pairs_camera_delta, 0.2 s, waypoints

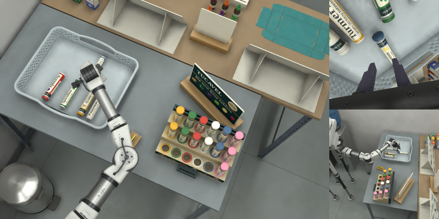R -310 -163 1693, -9 -12 99, -71 -69 -15, 35. Base. Camera 2494, 7 -37 -93

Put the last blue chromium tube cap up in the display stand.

position x=-12 y=-9 z=+11 rotation rx=-3.1 ry=+4.8 rz=-8.6 | base forward=+0 left=+0 turn_left=+0.0
